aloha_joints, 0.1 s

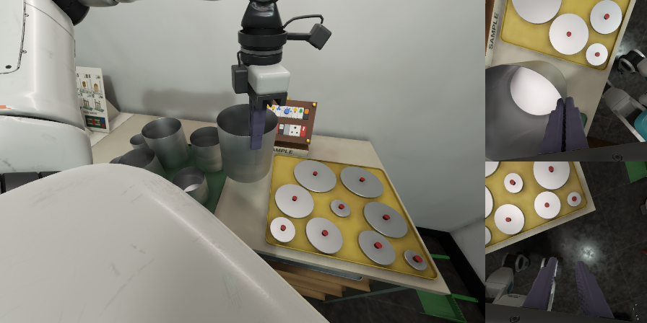R joints 123 50 -98 113 -64 98 -117, 380 -210 268, 0 0 -100, 0 -100 0, 32. L joints 142 50 -120 116 124 -89 22, 365 226 269, 0 0 -100, -57 -82 0, 2. Torso joints 356. Base. Head 42 46. Camera 130 54 506, 52 46 -72, 67 -74 0
[2.486, 0.881, -2.087, 2.030, 2.158, -1.552, 0.383, 0.01, 2.146, 0.876, -1.703, 1.970, -1.111, 1.713, -2.038, 0.25, 0.356, 0.000, 0.000, 0.000, 0.732, 0.803]

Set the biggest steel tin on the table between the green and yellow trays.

[2.419, 0.879, -2.138, 2.109, 2.072, -1.438, 0.433, 0.00, 2.146, 0.877, -1.702, 1.971, -1.110, 1.712, -2.038, 0.25, 0.356, 0.000, 0.000, 0.000, 0.730, 0.803]
